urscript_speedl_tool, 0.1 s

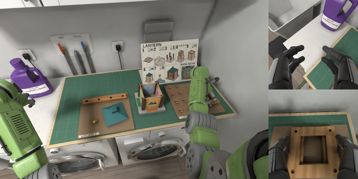R 491 675 546, 55 83 10, 17 0 -98, 125, tips 19 -71 146, 18 70 147, -18 76 144, -18 -77 144. L -537 510 331, -46 82 33, 58 0 82, 50, tips 18 33 146, 18 -33 146, -18 -33 147, -18 33 146. Base. Camera 711, 0 75 66, 100 0 0

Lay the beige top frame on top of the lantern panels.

speedl(in_tool([0.033, -0.002, -0.064, 0.00, 0.00, 0.00]), a=5) # right
rq_move(2) # right
set_thumb([0.000, 0.000, 0.000]) # right
set_index([0.000, 0.000, 0.000]) # right
set_middle([0.000, -0.013, 0.000]) # right
set_ring([0.000, 0.012, 0.000]) # right
speedl(in_tool([0.000, 0.000, 0.000, 0.00, 0.00, 0.00]), a=5) # left
rq_move(155) # left
set_thumb([0.000, 0.000, 0.000]) # left
set_index([0.000, 0.000, 0.000]) # left
set_middle([0.000, 0.000, 0.000]) # left
set_ring([0.000, 0.000, 0.000]) # left
set_base([0.000, 0.000, 0.00])
